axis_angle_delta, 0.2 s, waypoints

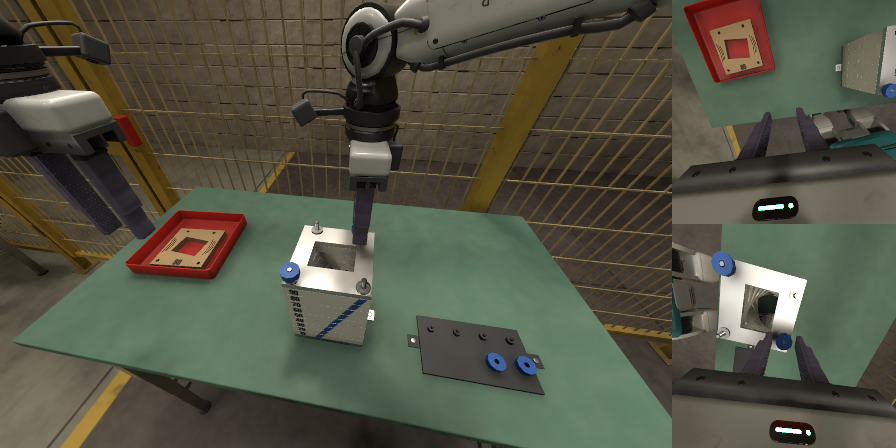R 456 -36 203, 0 0 -100, 100 -5 0, 42. L 388 306 262, 0 0 -100, -14 -99 0, 46. Base. Head 1 41. Camera 154 2 472, 76 1 -65, 2 -100 0

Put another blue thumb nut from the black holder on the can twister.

right position: 0.0 0.0 1.1
left position: 0.0 0.0 0.0
base: 0.0 0.0 0.0
